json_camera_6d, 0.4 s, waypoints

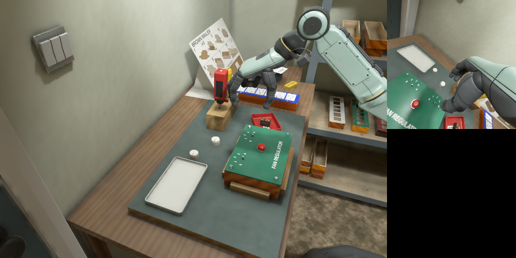R 174 -82 799, 3 80 60, -95 -16 26, 73, tips 19 12 149, 31 105 150, 8 103 150, -13 48 80. Base. Camera 649, -6 -80 -60
{"arm": {"position": [0.174, -0.082, 0.799], "rotation": [-0.303, 0.577, -0.759, -0.953, -0.162, 0.258], "gripper": 0.073, "thumb": [0.019, 0.012, 0.149], "index": [0.031, 0.105, 0.150], "middle": [0.008, 0.103, 0.150], "ring": [-0.013, 0.048, 0.080]}, "base": [0.000, 0.000, 0.000]}

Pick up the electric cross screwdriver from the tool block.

{"arm": {"position": [0.142, -0.163, 0.826], "rotation": [-0.304, 0.579, -0.756, -0.952, -0.162, 0.259], "gripper": 0.064, "thumb": [0.019, 0.013, 0.149], "index": [0.031, 0.099, 0.150], "middle": [0.008, 0.097, 0.150], "ring": [-0.013, 0.048, 0.080]}, "base": [0.000, 0.000, 0.000]}
